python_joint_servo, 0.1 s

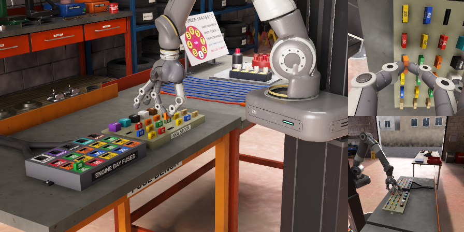R joints 49 21 -27 126 8 38 -31, 192 -419 70, 3 -6 -100, 37 -93 6, 4, tips 0 -14 176, 30 107 170, 0 13 178, -30 106 170. Torso joints 773. Base. Camera 1146 989 563, -55 -79 -29, -82 58 -2
arm.servo_j([0.853, 0.366, -0.464, 2.198, 0.148, 0.665, -0.536])
arm.gripper.move(0.004)
arm.move_thumb(0.000, -0.014, 0.176)
arm.move_index(0.030, 0.107, 0.170)
arm.move_middle(0.000, 0.013, 0.178)
arm.move_ring(-0.030, 0.106, 0.170)
torso.move(0.773)
base.move(0.000, 0.000, 0.000)

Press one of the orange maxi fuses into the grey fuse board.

arm.servo_j([0.741, 0.354, -0.473, 2.183, 0.109, 0.695, -0.412])
arm.gripper.move(0.000)
arm.move_thumb(0.000, -0.003, 0.171)
arm.move_index(0.030, 0.099, 0.175)
arm.move_middle(0.000, -0.005, 0.170)
arm.move_ring(-0.030, 0.098, 0.175)
